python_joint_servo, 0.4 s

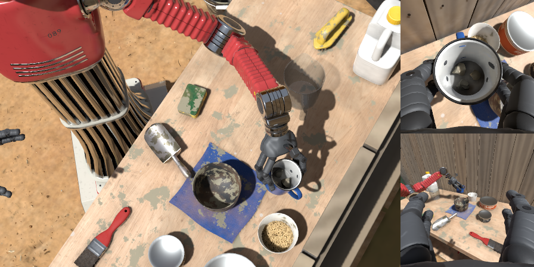R joints 24 35 -4 132 94 -60 67, 430 -93 380, 32 94 -7, 95 -32 1, 126, tips 18 -74 147, 18 74 147, -18 74 147, -18 -74 147. L joints 19 46 13 91 -129 81 -81, 566 560 146, 62 -5 -78, 21 -95 23, 69, tips 18 43 146, 18 -42 147, -18 -43 147, -18 44 146. Torso joints 527. Camera 952 408 1645, -35 -2 -94, 21 97 -11
right.servo_j([0.423, 0.608, -0.076, 2.295, 1.646, -1.041, 1.171])
right.gripper.move(0.126)
right.move_thumb(0.018, -0.074, 0.147)
right.move_index(0.018, 0.074, 0.147)
right.move_middle(-0.018, 0.074, 0.147)
right.move_ring(-0.018, -0.074, 0.147)
left.servo_j([0.337, 0.805, 0.232, 1.595, -2.248, 1.411, -1.410])
left.gripper.move(0.069)
left.move_thumb(0.018, 0.043, 0.146)
left.move_index(0.018, -0.042, 0.147)
left.move_middle(-0.018, -0.043, 0.147)
left.move_ring(-0.018, 0.044, 0.146)
torso.move(0.527)

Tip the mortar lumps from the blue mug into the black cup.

right.servo_j([0.424, 0.609, -0.075, 2.295, 1.647, -1.042, 1.171])
left.servo_j([0.464, 0.754, 0.211, 1.663, -2.229, 1.670, -1.068])
left.gripper.move(0.055)
left.move_thumb(0.018, 0.027, 0.145)
left.move_index(0.018, -0.016, 0.141)
left.move_middle(-0.018, -0.017, 0.142)
left.move_ring(-0.018, 0.018, 0.142)
